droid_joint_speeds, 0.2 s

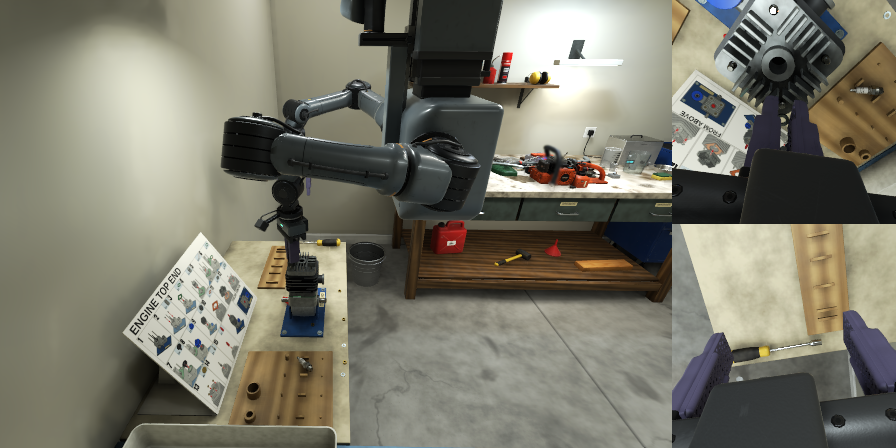R joints 120 71 -123 119 -71 16 48, 400 -325 302, 0 26 -97, 100 0 0, 94. L joints 102 13 -110 115 -70 4 41, 363 25 244, 0 0 -100, -51 86 0, 11. Torso joints 721. Base. Camera 228 833 772, 1 -89 -46, -100 -2 0

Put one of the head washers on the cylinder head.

[0.00, 0.00, 0.00, 0.00, 0.00, 0.00, 0.00, 0.00, -0.06, -0.02, -0.04, -0.03, 0.03, -0.07, -0.02, 0.91, 0.000, 0.000, 0.000, 0.00]
